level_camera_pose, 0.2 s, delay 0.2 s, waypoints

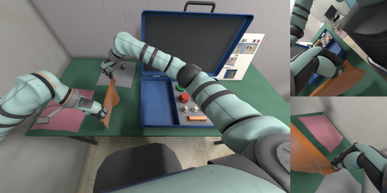R -174 392 373, 0 100 0, -100 0 1, 0, tips 10 36 105, 22 39 104, 3 47 106. L -174 392 147, 0 100 0, -100 0 1, 0, tips 16 -36 102, 19 -49 105, 4 -43 106. Base. Head -12 49. Camera 1324, 3 85 53, 100 -3 0
R457598343500600500400500501000t500500500i500500500m500500500 L456598287500600500400500501000t500500500i500500500m500500500 B500500500 E500500

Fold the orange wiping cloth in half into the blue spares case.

R459594344500600500400500500001t505521491i494490496m501494497 L459594287t500478488i498516493m500512493
